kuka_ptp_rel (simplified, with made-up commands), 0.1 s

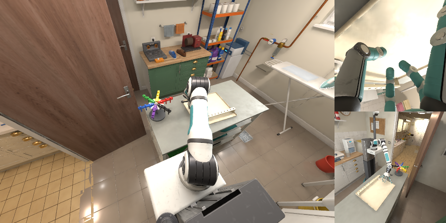R joints 28 64 78 -50 36 105, 603 -409 67, -2 -49 -87, -2 -87 49, 34, tips 0 -25 146, 110 -35 132, 15 21 147, -15 20 147, -111 -36 131. Torso joints 842. Base. Camera 14 155 933, 58 -24 -78, -39 -92 0

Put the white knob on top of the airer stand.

PTP_REL {A1 0.11, A2 0.09, A3 0.31, A4 -0.44, A5 -0.31, A6 0.43}
GRIP(34.1)
